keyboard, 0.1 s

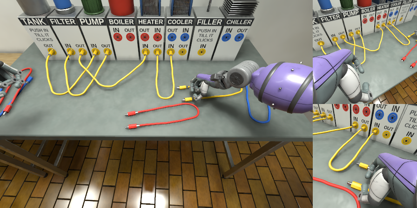R 154 476 420, -39 91 -14, -18 7 98, 7, tips 18 31 105, 18 63 106, 6 43 73, -10 40 65. L -402 311 282, 41 87 -26, -18 -21 -96, 16, tips 17 -25 106, 17 -69 108, 6 -43 74, -10 -40 66. Base. Head 0 52. Camera 502, 0 79 62, 100 0 0

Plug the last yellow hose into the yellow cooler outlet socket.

R> a2 f6 s1 q1 l1 z5
